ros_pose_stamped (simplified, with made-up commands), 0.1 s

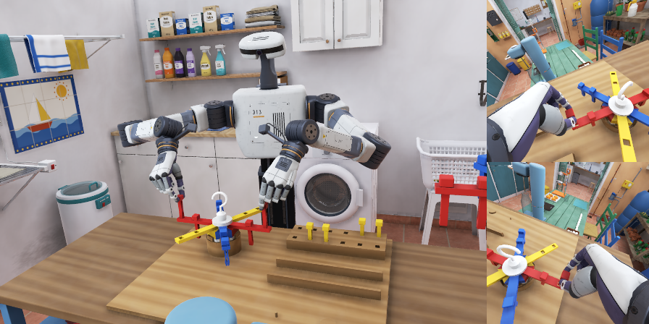R 592 -250 167, 9 33 -94, 96 -30 -2, 6, tips 15 31 124, 16 60 125, 7 45 63, -10 43 56, -22 41 51. L 667 9 167, -5 -35 -94, -96 26 -5, 6, tips 15 -32 124, 16 -60 126, 7 -45 63, -10 -42 56, -22 -42 51. Base. Camera 1635 104 570, -95 -14 -28, -12 99 -8
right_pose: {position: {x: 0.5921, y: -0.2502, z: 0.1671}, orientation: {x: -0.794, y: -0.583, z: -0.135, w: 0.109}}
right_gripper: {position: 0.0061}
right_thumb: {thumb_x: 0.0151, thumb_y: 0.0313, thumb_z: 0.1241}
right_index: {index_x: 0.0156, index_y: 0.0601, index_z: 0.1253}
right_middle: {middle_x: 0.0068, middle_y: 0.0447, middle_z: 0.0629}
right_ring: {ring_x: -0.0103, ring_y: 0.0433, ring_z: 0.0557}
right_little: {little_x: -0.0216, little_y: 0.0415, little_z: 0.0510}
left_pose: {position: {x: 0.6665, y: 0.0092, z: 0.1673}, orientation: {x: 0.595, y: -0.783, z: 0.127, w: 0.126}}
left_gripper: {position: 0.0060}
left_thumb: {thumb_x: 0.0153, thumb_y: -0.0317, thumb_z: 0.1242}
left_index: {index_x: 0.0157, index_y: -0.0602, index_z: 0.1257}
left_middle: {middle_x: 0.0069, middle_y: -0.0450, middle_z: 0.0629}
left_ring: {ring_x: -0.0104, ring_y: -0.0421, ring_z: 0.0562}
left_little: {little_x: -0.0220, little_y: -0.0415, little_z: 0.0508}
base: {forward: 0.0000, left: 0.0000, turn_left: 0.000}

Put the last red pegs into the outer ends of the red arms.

right_pose: {position: {x: 0.5921, y: -0.2502, z: 0.1641}, orientation: {x: -0.793, y: -0.583, z: -0.135, w: 0.109}}
right_gripper: {position: 0.0000}
right_thumb: {thumb_x: 0.0191, thumb_y: 0.0618, thumb_z: 0.1106}
right_index: {index_x: 0.0211, index_y: 0.0311, index_z: 0.1113}
right_middle: {middle_x: 0.0068, middle_y: 0.0447, middle_z: 0.0639}
right_ring: {ring_x: -0.0103, ring_y: 0.0423, ring_z: 0.0567}
right_little: {little_x: -0.0216, little_y: 0.0415, little_z: 0.0520}
left_pose: {position: {x: 0.6665, y: 0.0092, z: 0.1644}, orientation: {x: 0.595, y: -0.783, z: 0.127, w: 0.126}}
left_gripper: {position: 0.0000}
left_thumb: {thumb_x: 0.0203, thumb_y: -0.0622, thumb_z: 0.1102}
left_index: {index_x: 0.0222, index_y: -0.0302, index_z: 0.1098}
left_middle: {middle_x: 0.0060, middle_y: -0.0450, middle_z: 0.0639}
left_ring: {ring_x: -0.0106, ring_y: -0.0423, ring_z: 0.0561}
left_little: {little_x: -0.0213, little_y: -0.0407, little_z: 0.0513}
